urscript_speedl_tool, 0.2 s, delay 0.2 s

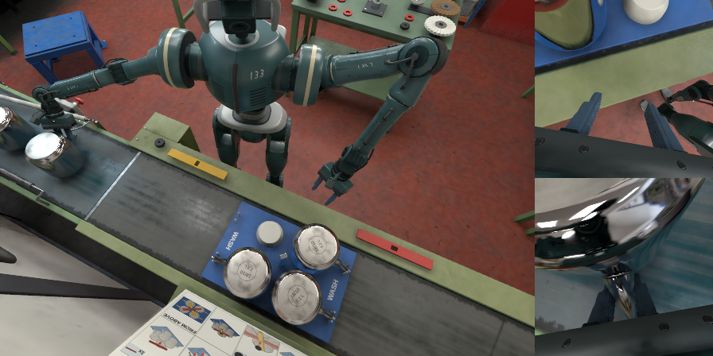R -839 946 626, 3 86 -50, -100 0 -6, 24. L 203 877 363, -32 92 -22, -58 -1 81, 62. Base. Camera 965, 1 90 44, 100 -1 0

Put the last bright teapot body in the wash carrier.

speedl(in_tool([0.012, 0.000, -0.018, 0.00, 0.00, 0.00]), a=5) # right
rq_move(254) # right
speedl(in_tool([0.000, 0.000, 0.000, 0.00, 0.00, 0.00]), a=5) # left
rq_move(112) # left
set_base([0.000, 0.000, 0.00])
